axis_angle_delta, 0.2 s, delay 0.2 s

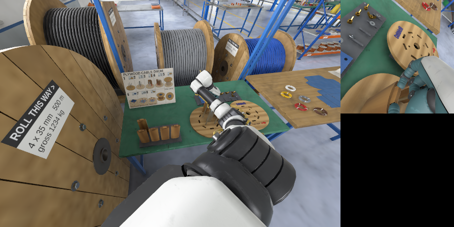R 320 -682 958, 4 1 -100, -55 -84 -3, 14, tips 17 26 107, 18 66 108, 6 45 63, -10 42 56, -22 42 51. Base. Head -41 51. Camera 49 -57 1546, 47 -41 -78, -66 -76 0

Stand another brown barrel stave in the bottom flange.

position: -0.6 0.3 -0.2; rotation: -0.59 0.12 -0.80 0.1; gripper: 0.0; thumb: 0.2 1.5 -0.6; index: 0.2 -1.5 -0.7; middle: 0.0 0.0 0.0; ring: 0.0 0.0 0.0; little: 0.1 -0.1 0.1
base: 0.0 0.0 0.0
